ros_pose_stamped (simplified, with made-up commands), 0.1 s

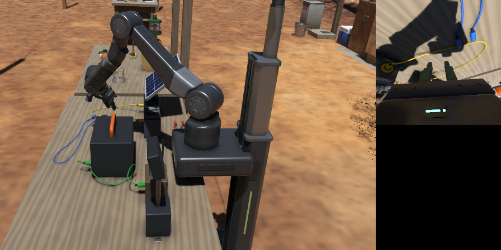R 457 -470 84, -29 -36 -89, 79 -61 0, 30. Base. Camera 305 1272 864, -13 -88 -45, -99 11 6
pose: {position: {x: 0.4565, y: -0.4700, z: 0.0837}, orientation: {x: 0.872, y: 0.426, z: -0.215, w: 0.104}}
gripper: {position: 0.0304}
base: {forward: 0.0000, left: 0.0000, turn_left: 0.000}

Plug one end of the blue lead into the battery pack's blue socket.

pose: {position: {x: 0.4957, y: -0.4904, z: 0.0668}, orientation: {x: 0.808, y: 0.535, z: -0.204, w: 0.136}}
base: {forward: -0.0002, left: 0.0000, turn_left: 0.000}
